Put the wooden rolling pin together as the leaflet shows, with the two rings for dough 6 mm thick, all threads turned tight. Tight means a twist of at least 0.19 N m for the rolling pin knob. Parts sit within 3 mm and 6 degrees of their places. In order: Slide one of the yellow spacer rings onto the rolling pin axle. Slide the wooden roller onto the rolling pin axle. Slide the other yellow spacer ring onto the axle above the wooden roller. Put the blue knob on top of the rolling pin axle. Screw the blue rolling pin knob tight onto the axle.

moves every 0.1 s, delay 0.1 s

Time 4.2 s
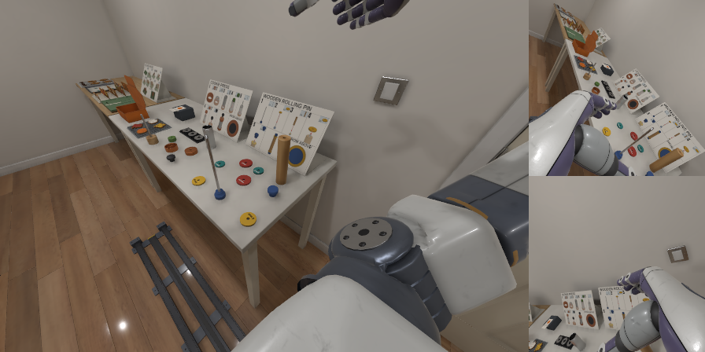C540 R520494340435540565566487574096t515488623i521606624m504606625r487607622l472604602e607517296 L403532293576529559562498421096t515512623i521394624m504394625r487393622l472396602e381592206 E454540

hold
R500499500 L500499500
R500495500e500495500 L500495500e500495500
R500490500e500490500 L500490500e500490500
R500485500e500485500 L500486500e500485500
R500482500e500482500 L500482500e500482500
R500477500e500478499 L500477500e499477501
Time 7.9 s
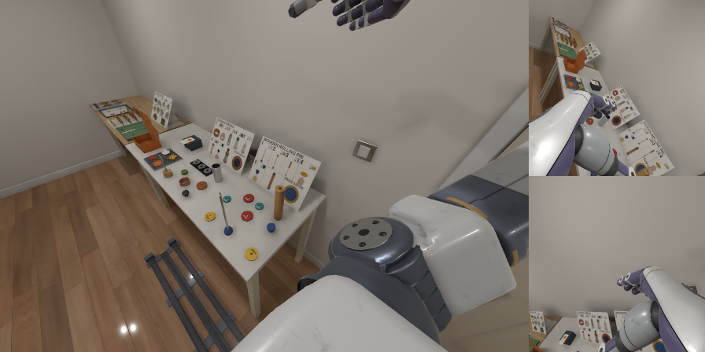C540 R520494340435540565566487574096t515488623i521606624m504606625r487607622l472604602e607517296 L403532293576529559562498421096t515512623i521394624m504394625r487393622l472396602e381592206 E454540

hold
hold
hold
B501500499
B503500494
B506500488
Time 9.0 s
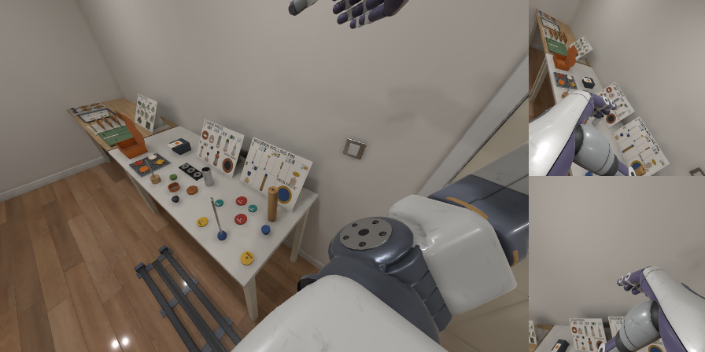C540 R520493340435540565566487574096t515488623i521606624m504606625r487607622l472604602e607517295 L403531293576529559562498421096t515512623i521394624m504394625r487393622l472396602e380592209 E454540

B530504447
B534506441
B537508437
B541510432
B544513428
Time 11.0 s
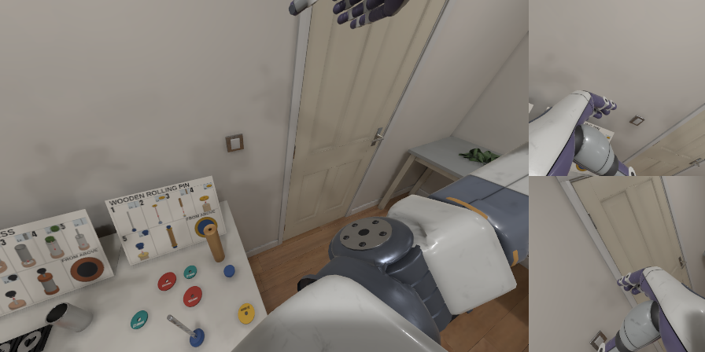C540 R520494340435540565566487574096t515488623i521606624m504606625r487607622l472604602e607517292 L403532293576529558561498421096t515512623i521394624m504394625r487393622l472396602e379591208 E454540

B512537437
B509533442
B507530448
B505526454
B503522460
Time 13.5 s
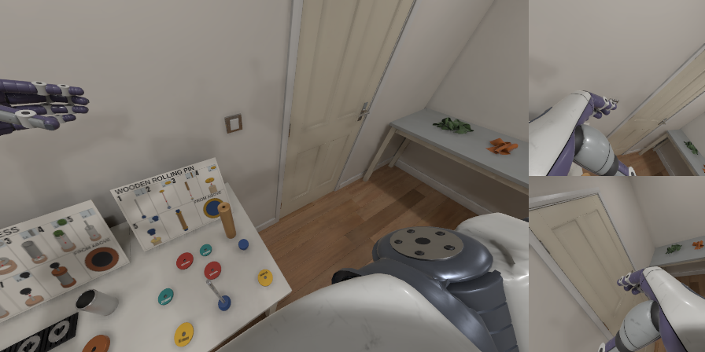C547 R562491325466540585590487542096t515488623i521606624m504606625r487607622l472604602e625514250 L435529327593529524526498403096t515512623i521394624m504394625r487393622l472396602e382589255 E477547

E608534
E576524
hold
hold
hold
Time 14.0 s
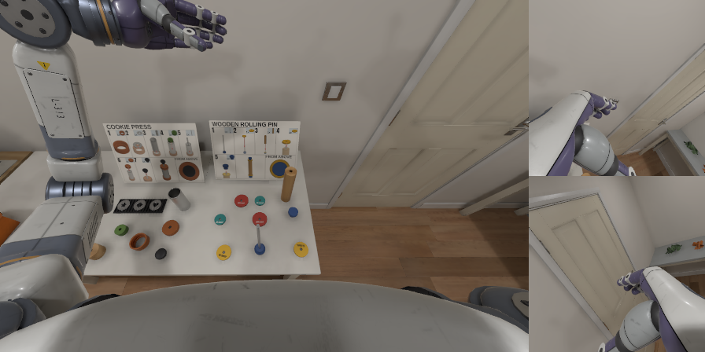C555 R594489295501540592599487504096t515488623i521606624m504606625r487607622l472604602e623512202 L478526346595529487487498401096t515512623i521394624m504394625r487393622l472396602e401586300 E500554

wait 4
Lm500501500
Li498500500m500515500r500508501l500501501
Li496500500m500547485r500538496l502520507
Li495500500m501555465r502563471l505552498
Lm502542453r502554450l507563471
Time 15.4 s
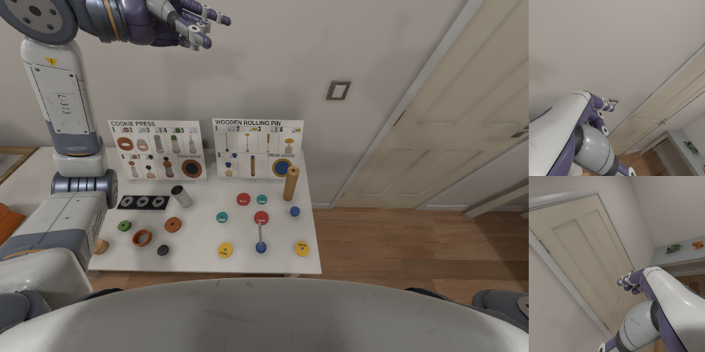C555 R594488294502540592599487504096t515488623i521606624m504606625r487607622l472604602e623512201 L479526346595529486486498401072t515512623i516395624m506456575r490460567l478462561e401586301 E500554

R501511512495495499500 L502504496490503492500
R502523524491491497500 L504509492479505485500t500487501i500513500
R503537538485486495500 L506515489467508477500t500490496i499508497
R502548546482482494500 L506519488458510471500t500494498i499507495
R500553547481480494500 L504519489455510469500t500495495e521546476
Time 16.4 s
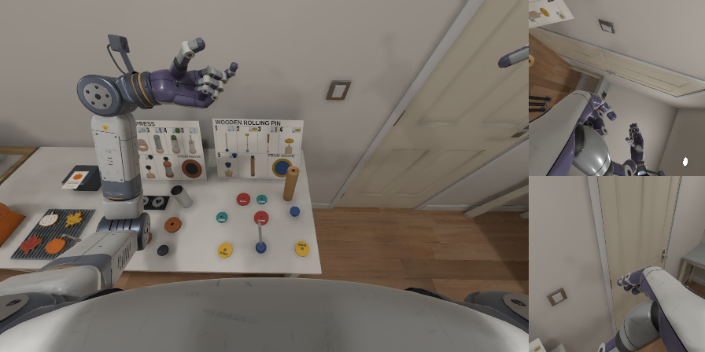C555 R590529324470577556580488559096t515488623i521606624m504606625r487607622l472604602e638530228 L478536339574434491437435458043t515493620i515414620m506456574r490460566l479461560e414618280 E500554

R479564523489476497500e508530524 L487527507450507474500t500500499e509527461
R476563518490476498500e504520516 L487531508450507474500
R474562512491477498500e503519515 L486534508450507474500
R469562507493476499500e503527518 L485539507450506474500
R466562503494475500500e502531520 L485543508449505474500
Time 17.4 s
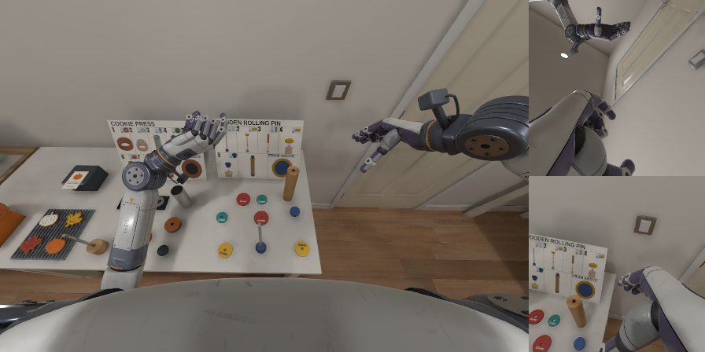C555 R559591329449586500507505600096t515488623i521606624m504606625r487607622l472604602e640563247 L463578349522477595408527528043t515493619i515414620m506456574r490460566l479461560e409629238 E500554

R453547479502478505500 L492563486451499475500
R461536482502482505500 L494555485457498478500e448465478
R475522488502489503500 L495542486467498483500e452464490
R487511494501494502500 L497531487475498487500e472477492
R492508495501496502500 L499527487478498489500e500499485
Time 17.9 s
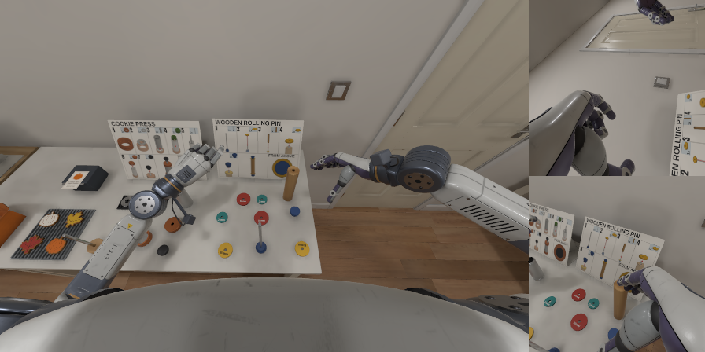C555 R541608320445583487477501597096t515488623i521606624m504606625r487607622l472604602e636579250 L460607343523537590426567491043t515493619i515414620m506456574r490460566l479461560e388615228 E500554

R494506496500497501500 L499531485476498488500e526517474
R497504497500498501500 L498541477468496485500e544524463
L497550468461494482500e548521458
R500500500500500500500 L497553461457491481500e546514458
L498551457456490482500e539507462
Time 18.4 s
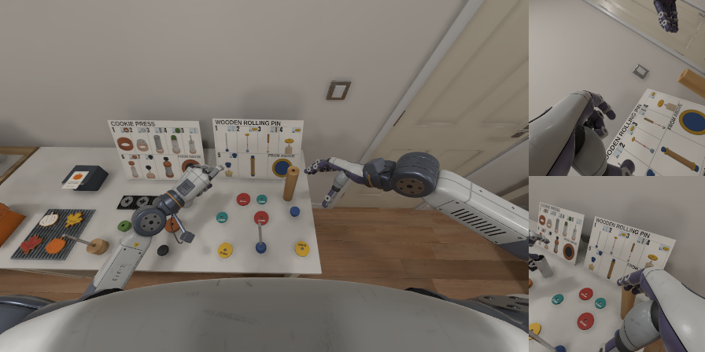C555 R538611319444582485474500596096t515488623i521606624m504606625r487607622l472604602e635580250 L459627330532571563447568450043t515493619i515414620m506456574r490460566l479461560e406623211 E500554

L499546454457490483500e536503466
L500544451458489485500e548504468
L501543449459489486500e547502470
L502544451462489488500
L502550459469491492500
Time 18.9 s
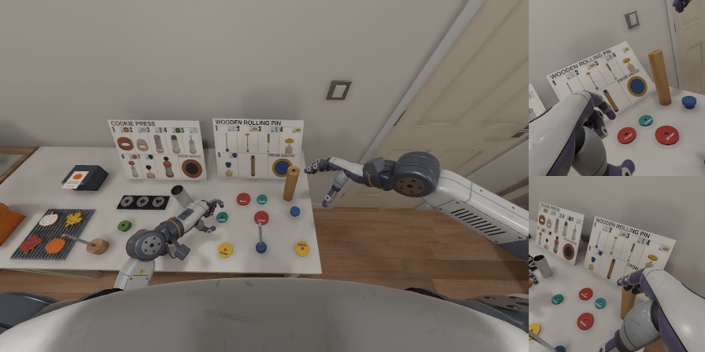C555 R538610319445582485474500596096t515488623i521606624m504606625r487607622l472604602e635580250 L460651304548587511475525407043t515493619i515414620m506456574r490460566l479461560e426624195 E500554

L501554471478494498500
L501558484488497503500e511500497
L501555494496499507500e509502501
L501543499500500507500e507503503
L501528500501500505500
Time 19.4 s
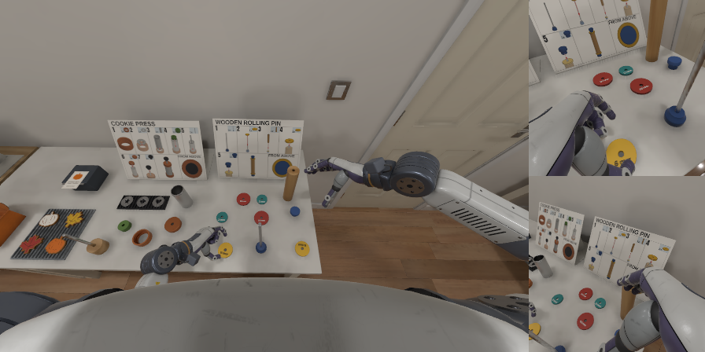C555 R538610319445582485474500596096t515488623i521606624m504606625r487607622l472604602e636580250 L460678293548587491483500401043t515493619i515414620m506456574r490460566l479461560e432624193 E500554

L500513500501500503500
hold
hold
hold
L501505500
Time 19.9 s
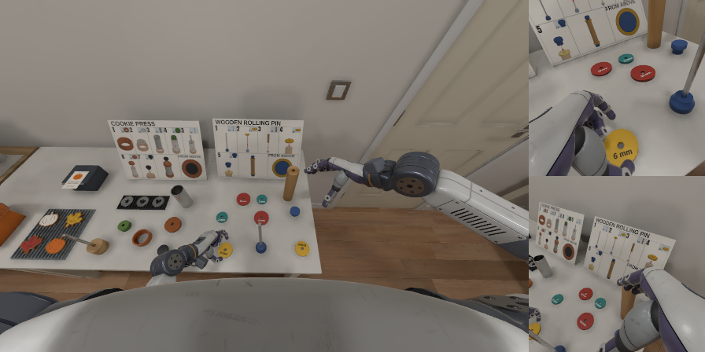C555 R538610319445582485474500596096t515488623i521606624m504606625r487607622l472604602e635580250 L460683293545589492483500401043t515493619i515414620m506456574r490460566l479461560e433624193 E500554

L501510500
L501516500
L500518501
L500517501
L500513500
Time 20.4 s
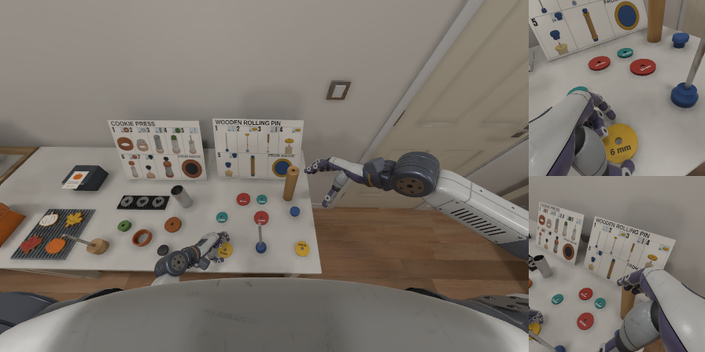C555 R538610319445582485474500596096t515488623i521606624m504606625r487607622l472604602e635580250 L460690293545589492483500401043t515493619i515414620m506456574r490460566l479461560e433625195 E500554

L500508500
hold
Li500499500
R500501501
hold
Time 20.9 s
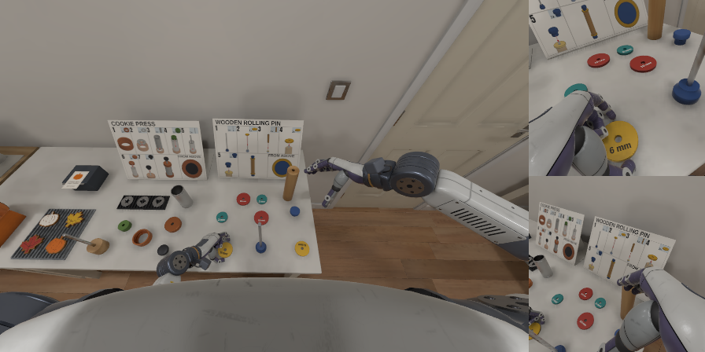C555 R538610319445582485474500596096t515488623i521606624m504606625r487607622l472604602e635580250 L460691293545589492483500401043t516493619i515414619m506456574r490460566l479461560e433626196 E500554

Lt499495494i500505493
Lt499495493
Lt499495492i500505492
Lt500498498i500501499
Lt500496503i500504502m500500499l500499499
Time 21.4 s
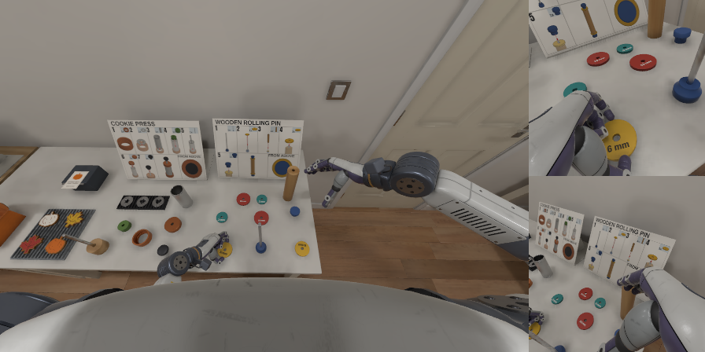C555 R538610319445582485474500596096t515488623i521606624m504606625r487607622l472604602e635580250 L460692293545589492483500401035t516488611i515419611m506456574r490460566l479461560e433626195 E500554

Lt500495500i501505499m500500497r500499498l501499498
Lr500500497l501500497
Li500504497m500500497r500500497l500500497
Lm500500497r500499498
Lt499495499i500504499r500499498l500499498
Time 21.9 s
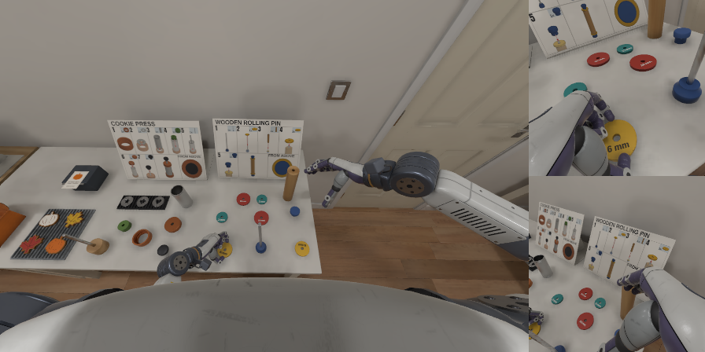C555 R538610319445582485474500596096t515488623i521606624m504606625r487607622l472604602e635580250 L460692293545589492483500401033t516486611i515421611m506456570r490460562l479461556e433626195 E500554

Li500505499m500500498r500499498
Lt500493499i501506499m500500498r500499498l500499498
hold
Lt500492499i501508498m500500497r500499498l500499498
hold
Lt500490499i501509498m500499498r500499498
hold
L500500500t500489498i501510497m500499498r500499498l500499498
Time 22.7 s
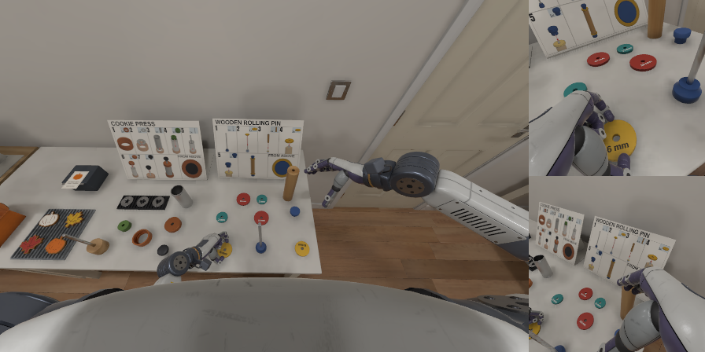C555 R538610319445582485474500596096t515488623i521606624m504606625r487607622l472604602e635580250 L460692293545589492483500401033t516486611i515421611m506455565r490457558l478459553e433626195 E500554

L500497500
L500492500
L501482499500501500500e495497496
L501473499500504500500
L501459497500511500500
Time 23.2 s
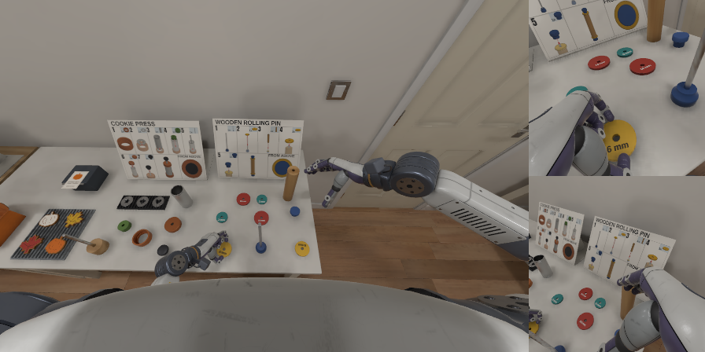C555 R538610319445582485474500596096t515488623i521606624m504606625r487607622l472604602e635580250 L461686292544589491481500402033t516486611i515421611m506455563r490457557l478458551e432624194 E500554

L502448495500518500500
L504441493500523499500e475500512
L506441494500524499500e477504520
L509441495500525499500e472505529
L512442495500526500500
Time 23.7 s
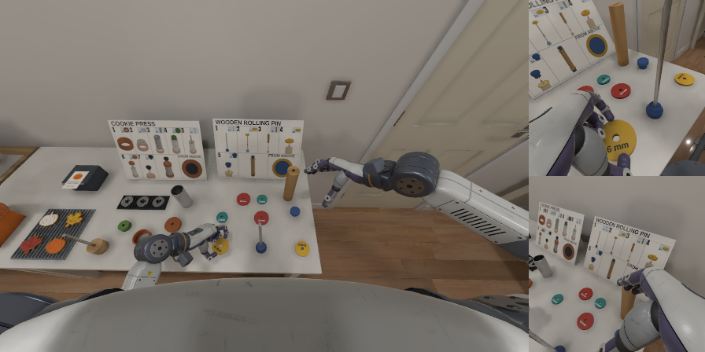C555 R538610319445582485474500596096t515488623i521606624m504606625r487607622l472604602e635580250 L463658289539589477448500415033t516486611i515421611m506455563r490457557l478458551e419625201 E500554

L515441495499528500500
L518443496499529499500
L522444498499531499500e475506578
L528447500499534500500e486504591
L535452504499538500500e506502602
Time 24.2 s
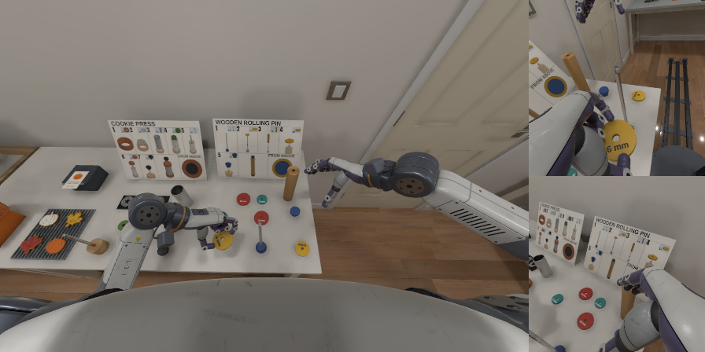C555 R538610319445582485474500596096t515488623i521606624m504606625r487607622l472604602e636580250 L472630287522589461413500451033t516486611i515421611m506455563r490457557l478458551e407628233 E500554

L542459509499541500500e527498605
L550471515500542499500e530485605
L553484518500541499500e526471597
L543497517499531500500e519470571
L529503513499520500500e514477545
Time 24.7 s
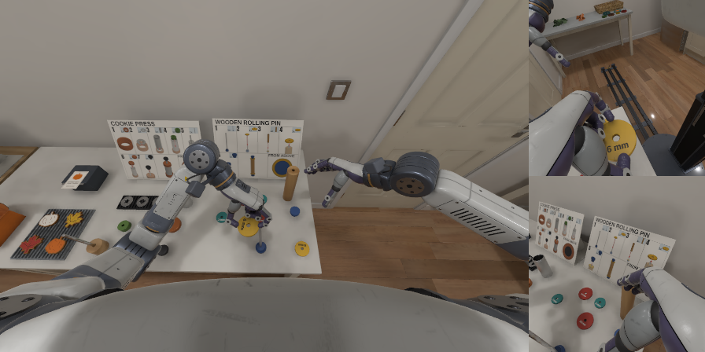C555 R538611319445582485474500596096t515488623i521606624m504606625r487607622l472604602e635580249 L493618292492589455401499516033t516486611i515421611m506455563r490457557l478458551e418620280 E500554

L515503506500509499500e507488521
hold
L501500500
hold
hold
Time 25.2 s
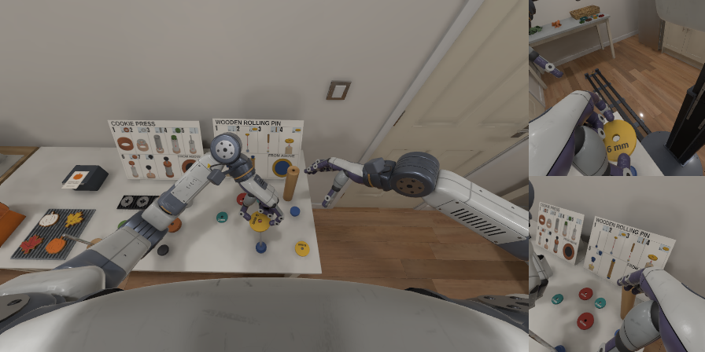C555 R538610319445582485474500596096t515488623i521606624m504606625r487607622l472604602e636580250 L497619295489589456403500524033t516486611i515421611m506455563r490457557l478458551e420617286 E500554

hold
hold
L499502499
L499504499501500500500e493496501
L499506499e490494503
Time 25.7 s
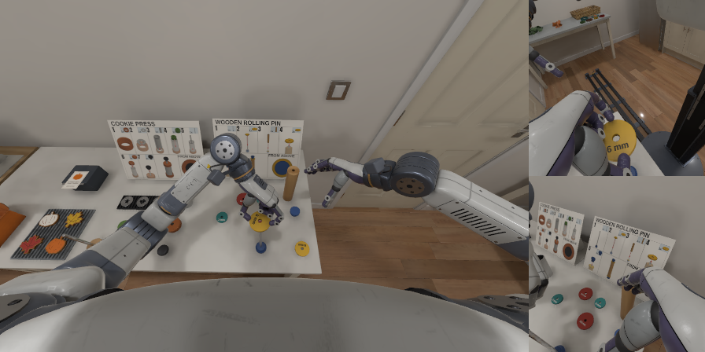C555 R538611319445582485474500596096t515488623i521606624m504606625r487607622l472604602e635580250 L497620294489589456403500523033t516486611i515421611m506455563r490457557l478458551e419616285 E500554

L500506500e490493504
L500506500e492495502
L500506501e493495502
L500506500e493495502
L500506500e493495502
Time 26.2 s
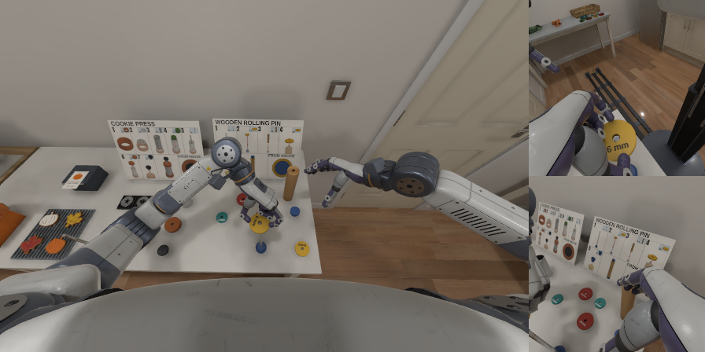C555 R538610319445582485474500596096t515488623i521606624m504606625r487607622l472604602e635580250 L497623294489590457403500523033t516486611i515421611m506455563r490457557l478458551e415613287 E500554

L500506500
L499506500
L500504500
hold
hold
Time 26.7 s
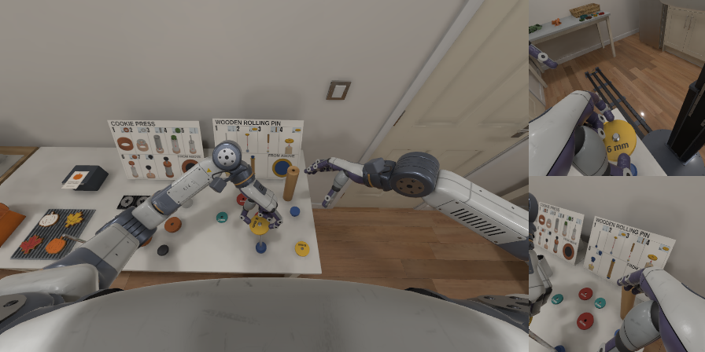C555 R538611319445582485474500596096t515488623i521606624m504606625r487607622l472604602e635580250 L497626294489590457403500523033t516486611i515421611m506455563r490457557l478458551e413613286 E500554

hold
L500507500i502510498m500500499r499500499
L500515499
L500524499
L500529499
L500534500
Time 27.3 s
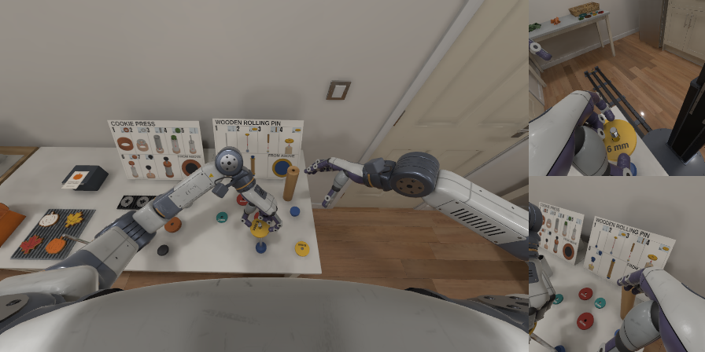C555 R538611319445582485474500596096t515488623i521606624m504606625r487607622l472604602e635580250 L497634294489589457403500523033t515486611i516421611m506455563r489457556l478458551e413615283 E500554

L500537500
L500540500
L500541500
L500540500
L500540500
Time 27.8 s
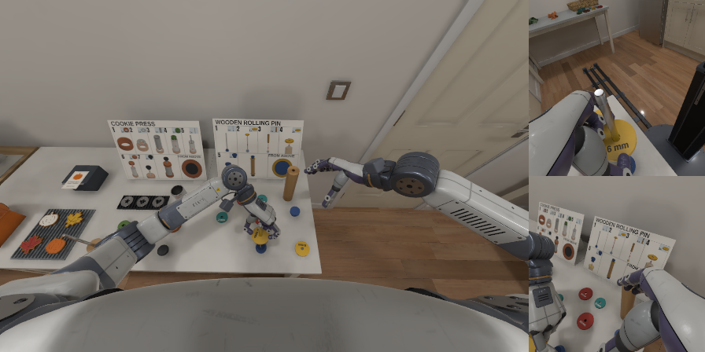C555 R538611319445582485474500596096t515488623i521606624m504606625r487607622l472604602e635580250 L497653294489589456403500523033t515486611i516421611m506455563r489457556l478458551e413619278 E500554

L500540500
L500540500
L500540500
L500539500
L500537500
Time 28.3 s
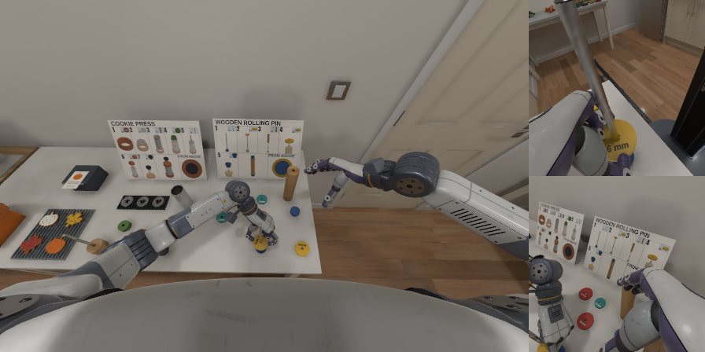C555 R538611319445582485474500596096t515488623i521606624m504606625r487607622l472604602e635580250 L497673294489589456403500523033t515486611i516421611m506455563r489457556l478458551e416622274 E500554

L500533500
L500525500
L500516500
L500507500
hold
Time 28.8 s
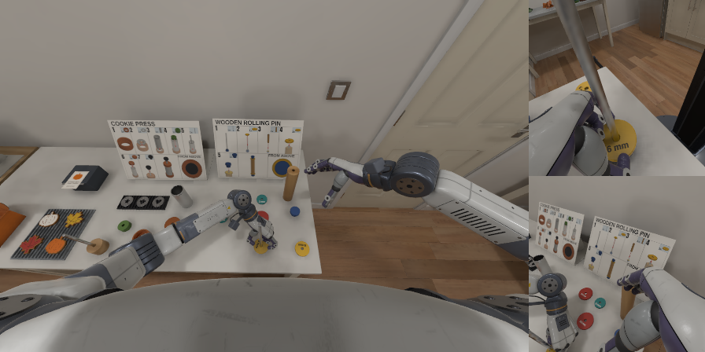C555 R538611319445582485474500596096t515488623i521606624m504606625r487607622l472604602e635580250 L496685294489589456403500523033t515486611i516421611m506455563r489457556l478458551e419624273 E500554

hold
hold
Ri499500500m500493500r500499500
Ri497500500m500467494r500480501l501492504
Ri495500500m501444473r501448487l503463506
Ri495500500m502449457r502437457l507439486 Lt501489497i500510498
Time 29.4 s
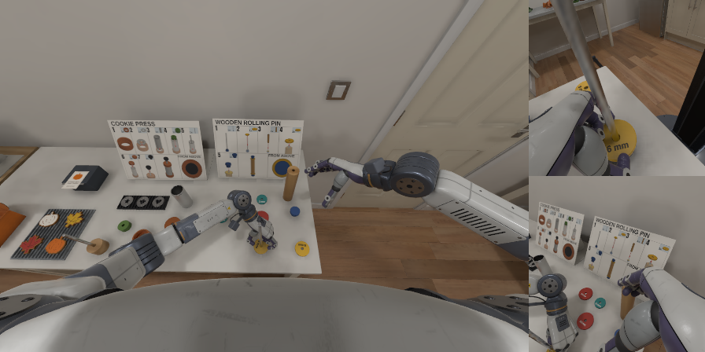C555 R538611319445582485474500596085t515488623i518605624m505572618r488583622l473592608e635580250 L497685294489590457403500523033t515486611i516421611m506455563r489457556l478458551e419624273 E500554

Rm502472460r502457447l506445457
Rm501492478r502485460l505473453
Rm501497491r501499486
Rm500499495r500500498l500501493
Rm500500496r500500498l501500498
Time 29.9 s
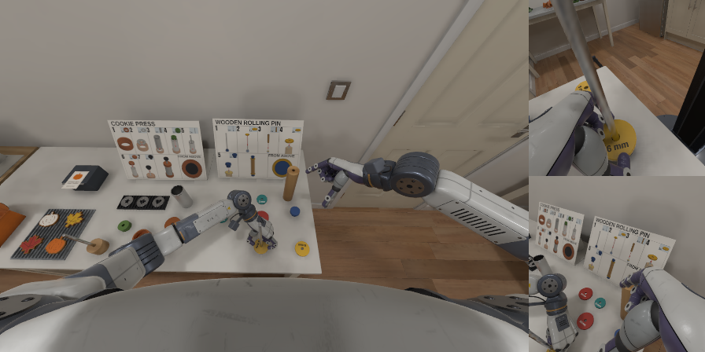C555 R538611319445582485474500596071t515488623i515605624m506543577r490540569l479539561e635580250 L496685294489590457403500523033t516486611i515420612m506455563r489457556l478458551e419624273 E500554

Rl500500498
Rl500500498
Rr500500498
hold
hold
hold
hold
Rl500501500
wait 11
R500509496t500510501i500484501 Lt500494499i501506499
R501521491500501499500t500512501i500483498 L501499500t500499500i500501500
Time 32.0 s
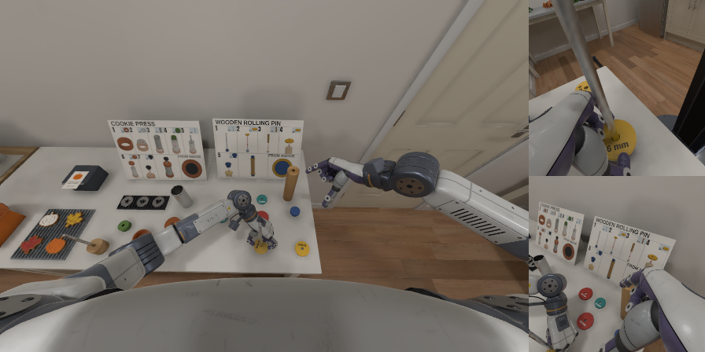C555 R538611319445582485474500596071t515488623i515605624m506544574r490540566l479539560e635580249 L497685294489590457403500523033t516486611i515420612m506455563r489457556l478458551e419624272 E500554

R501538484501501498500t500513501i500485496 L501498500t500502502i500498503
R502550479501502497500t500510497i500495495 Lt499504506i500499505
R501559476501502497500t500505498 L500497500t500506510i500494509m500501502r500501502l500501501
R501561476501502497500t500505495i500501500 L500496500t500506508i500495507m500501506r501503503l501502503
R500562477501502497500t500504502i500496500m500500499 L500492504t500504504i500495504r500502506l501502506
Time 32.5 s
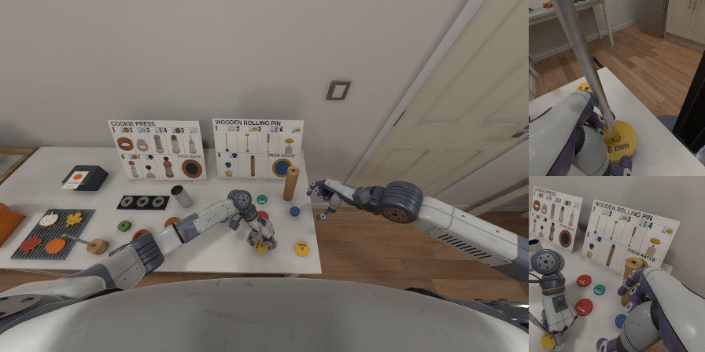C555 R539633310447584487476500597045t515505622i515586620m506544574r490540566l479539560e634585240 L497683294489590457403500523040t516491619i515416619m506456564r490458557l478458551e418624273 E500554

R500563477501502496500t500499501i500499500m500499500 L501488509499499500500t498502501m500500506r500500505l501501503
R500562478501503496500t497500498i500500499m500499500 L503485521495493501500t499501500m500500506r500500503l500500502
R500563479500503496500 L505483532490485501500r500500502l500500502
R500562481500502496500 L505483542484474501500m500500503r500500502e512498511
R500560483501502496500t502500498m500501500 L503484546479467500500r500500502
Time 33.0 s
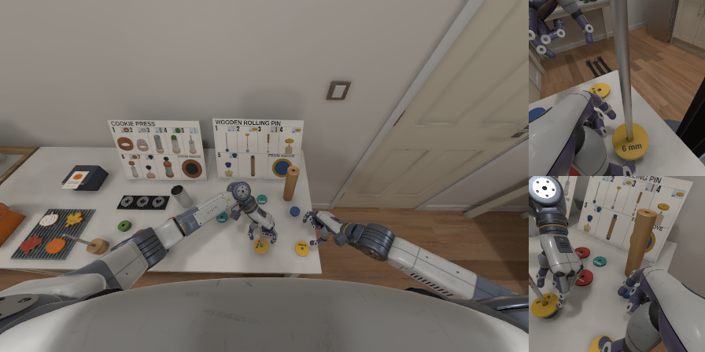C555 R539661300451587490480500598042t513507620i515586620m506543574r490540566l479539560e628597229 L498678301493587450401500514044t515494621i515413621m506456573r490459562l478460556e420622277 E500554

R499548486501502497500 L501486546477463497500m500500501r500500502l500500502
R499532490 L499487544478462495500
R500516495500501498500 L500489540479462492500r500500502
L502490539480462489500r500501501l501501501
L504492537482462486500
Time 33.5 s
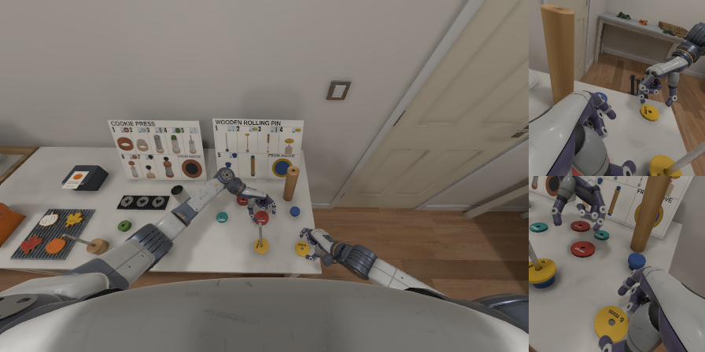C555 R539682294455589492482500598043t515507618i515586619m506544574r490540566l479539560e619606221 L501669325542559431414500449045t515494621i515413621m506456574r490459566l478460559e423624276 E500554

L506494535484462484500
L509495534486462481500
R500500500 L512495534488462479500e514515473
L517496533491462478500e517512477
L520497533494463479500e524511481
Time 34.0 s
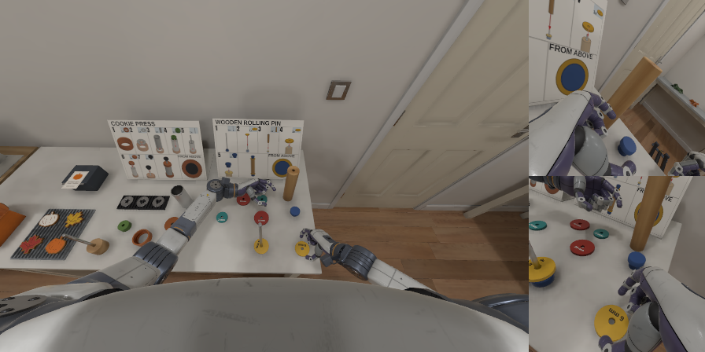C555 R539682294455589492482500598043t515507618i515586619m506544574r490540566l479539560e619606221 L507664344591522464463500407045t515494621i515413621m506456574r490460566l479461560e429630265 E500554

L519499526496470484500e529509485
L516500518498479489500e528507490
L509500509500489494500e518503494
L504501503e508502497
Le501500499
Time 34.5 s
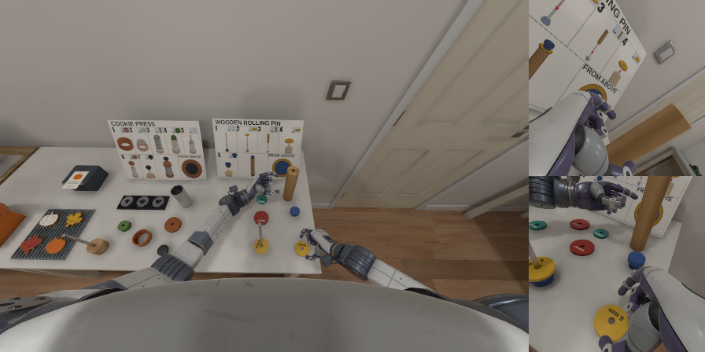C555 R539682294455589492482500598043t515507618i515586619m506544574r490540566l479539560e619607221 L514662355600500500500500400045t515494621i515413621m506456574r490460566l479461560e439633261 E500554

L500500500500499500500
hold
hold
Li500499501m500500501
Lt501504502i501495503m499499512r500501505l500500501
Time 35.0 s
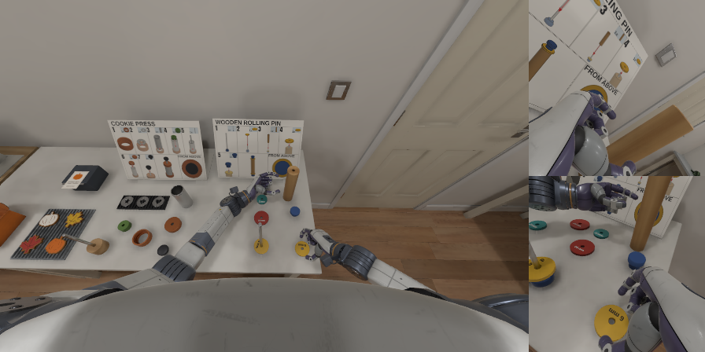C555 R539682294456589492482500598043t515507618i515586619m506544574r490540566l479539560e619607221 L514662355600500501501500400045t515494621i515413621m506456574r490460566l479461560e439633261 E500554

Lt501509503i503490504m498489532r499498526l501502514
Lt501514502i505486502m498461546r496471551l499490538
Lt502514501i505488500m499441537r497444549l493458546
Lt500509500m500449518r499443529l491438529
Lt499504499m500476502r501463506l494449506
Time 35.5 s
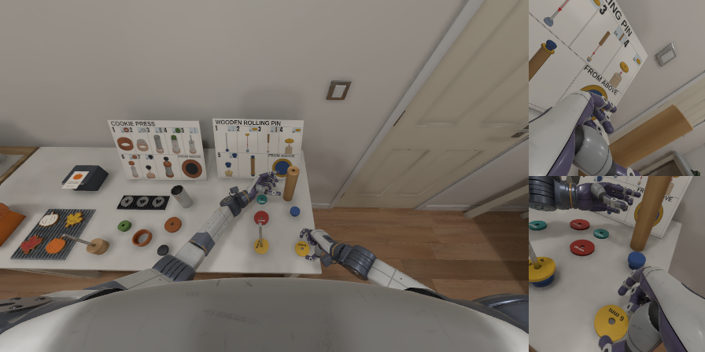C555 R539682294456589492482500598043t515507618i515586619m506544574r490540566l479539560e619607221 L514662355600500501501500400092t517510623i520395624m504411625r487423622l475439606e439633261 E500554

Lt498501500m500491500r501484498l499472493
Lr500490498l501489495
hold
Lm500499500l500498499
R500501500 L502500500t500491501i500509501m500509499r500510500l500506503
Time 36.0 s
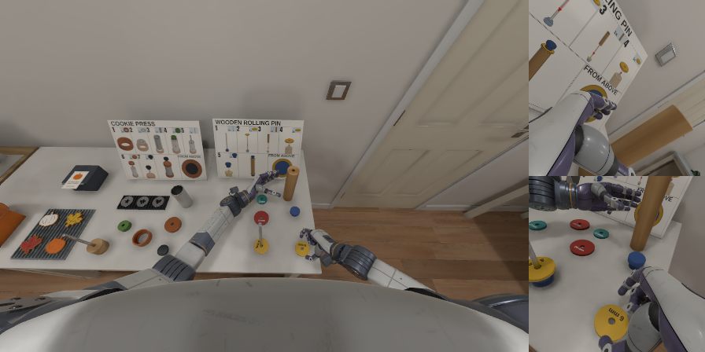C555 R539682294456589492482500598043t515507618i515586619m506544574r490540566l479539560e619607221 L514662355600500501501500400096t515512623i521394624m504394626r488394622l472396602e439633261 E500554

R500505500 L505500500t500484501i500512501m500512499r500512500l500509505
R499510500 L511500500t500485501i500513501m500511500r500511500l500510505
R499515500 L518500500t500488500i500511500m500513500r500511500l500511503
R499517500 L522500500t500498500i500501500m500502500r500507500l500505502
R500515499 L521500500t500492500i500503500m500503500r500507500l500504501
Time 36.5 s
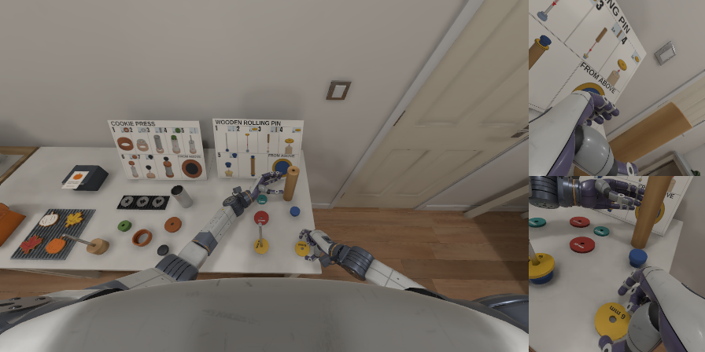C555 R539687294456589492482500598043t515507618i515586619m506544574r490540566l479539560e617609221 L519662355600500501501500400068t515494624i521411626m504410625r488410622l472411609e444633262 E500554

R500511500 L518500500t500497500i500504500m500505500r500504500l500502500
R500509500 L516500499i500504500m500505500
R500508500 L514500499i500503500m500505500
L508500500t500495500m500501500
Lt500499500m500502500
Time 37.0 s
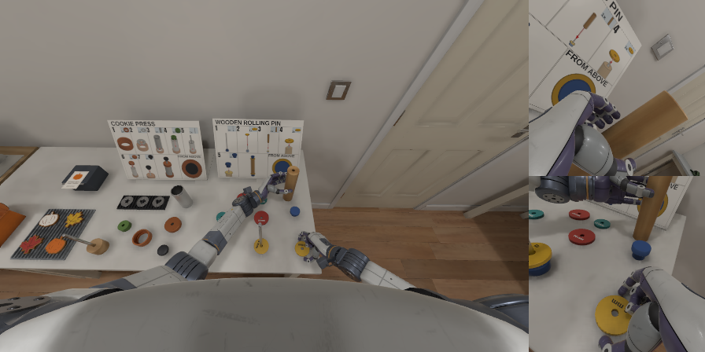C555 R539691294455589492482500598043t516507618i515586619m506544574r490540566l479539560e616610222 L527662355600500501501500400061t515491624i521414626m504415625r488415622l472414609e448632263 E500554

Rt499500501 Lt500496500i500501500
Lt500502500m500501500
Rt499502499i500498497 Lt500497500i500502500m500503500r500503500l500504500
R500503499t499505493i500495493 Lt500496500i500504500m500505500r500505500l500505500
R500504500501500500500t499505492i500495492 Lm500505500l500505500
Rt499504493i500496493 Lt500496500i500504500m500505500r500505500l500505500e496499503
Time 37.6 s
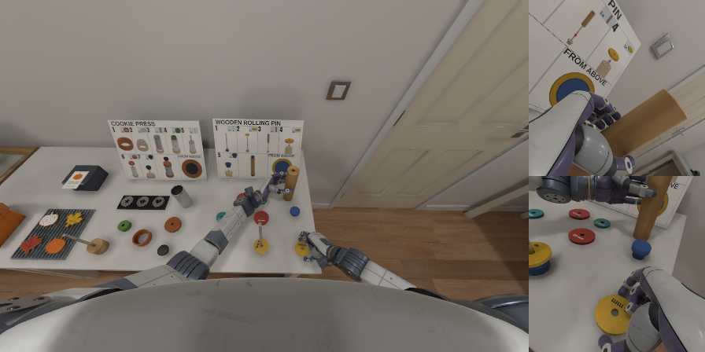C555 R539692294456589492482501598037t516510615i515582614m506544574r490540566l479539560e616611222 L527662355600500501501500400052t515485624i521418626m504420625r488419622l472418609e448632263 E500554

R500501500t500503497i500499500 Lt500501500i500505500m500505500r500505500l500505500
Rt500504503i500496502m500500499r500501499l500500499 Li500505500m500505500r500505500l500505500
Rt500503503m500500497r500501498l500500498 L500500500i500505500m500505500r500505500l500505500
Rt500504500i501495498r500500497l500500497 Li500506500m499500500r500505500l500505500
Rm500500497r500500497 Li500506500m500499500r500506500l500505500
